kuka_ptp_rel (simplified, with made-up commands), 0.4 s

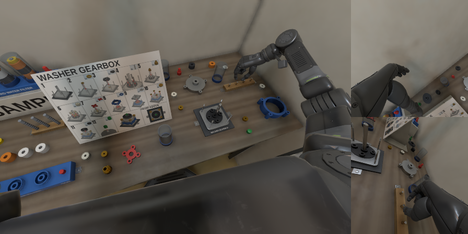R joints 50 55 -34 58 95 -84 -75, 506 -453 68, 0 0 -100, 43 90 0, 7, tips 15 31 124, 15 63 125, 6 44 74, -10 40 66, -22 39 59. L joints 116 -1 -52 46 53 -106 37, 568 24 530, 0 0 -100, -100 0 0, 96, tips 15 12 123, 21 -106 124, 4 -106 125, -13 -107 122, -28 -104 102. Torso joints 312. Base. Head -12 59. Camera 72 -17 565, 48 -10 -87, -21 -98 0

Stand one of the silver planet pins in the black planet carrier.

R: PTP_REL {A1 -1.17, A2 -1.06, A3 0.00, A4 -1.88, A5 -0.30, A6 1.30, A7 -2.01}
